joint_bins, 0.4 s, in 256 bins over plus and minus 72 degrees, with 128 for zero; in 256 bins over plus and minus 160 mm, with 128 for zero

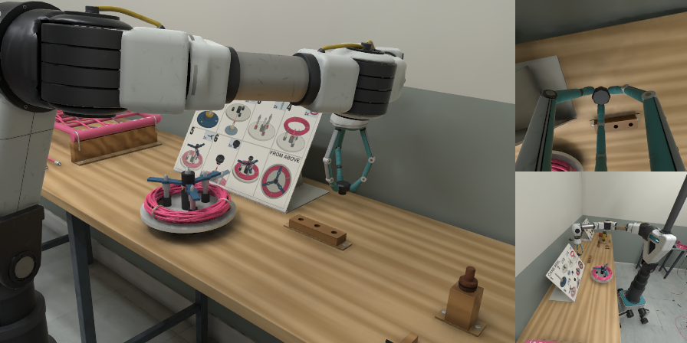R joints 85 41 -83 55 -96 88 -23, 683 -319 78, 0 0 -100, -80 -60 0, 31, tips 0 -21 199, 18 11 200, -20 11 199. Torso joints 340. Camera -394 -666 522, 83 44 -35, 48 -88 2

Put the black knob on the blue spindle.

139 131 127 147 133 139 117 24 128 128 128 128 128 128 128 128 128 126
